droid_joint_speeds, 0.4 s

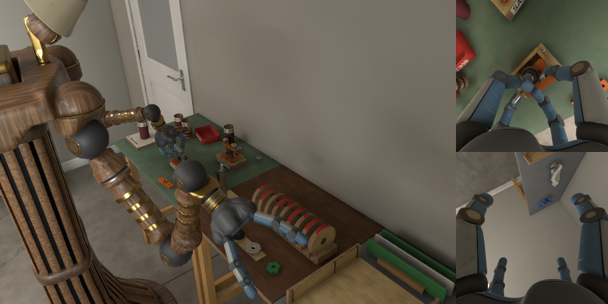R joints 51 31 15 132 -4 -107 -17, 370 -833 431, 36 -73 -57, 39 -44 81, 195, tips 0 -110 179, 109 0 179, 0 109 179, -109 0 179. L joints 90 53 -111 134 33 -89 142, 529 324 95, 36 5 -93, 13 -99 0, 82, tips 0 49 179, 10 0 163, 0 -52 179, -10 0 164. Torso joints 423. Base. Camera 14 -1404 1131, 36 78 -51, 89 -46 -7

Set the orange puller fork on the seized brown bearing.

[0.00, 0.00, 0.00, 0.00, 0.00, 0.00, 0.00, 0.00, 0.000, 0.000, 0.000, 0.000, 0.000, 0.000, 0.000, 0.000, 0.000, 0.000, 0.000, 0.000, -0.07, -0.02, 0.08, -0.09, 0.03, 0.01, -0.04, 0.66, 0.000, 0.000, 0.000, 0.000, 0.000, 0.000, 0.000, 0.000, 0.000, 0.000, 0.000, 0.000, 0.000, 0.000, 0.000, 0.000]
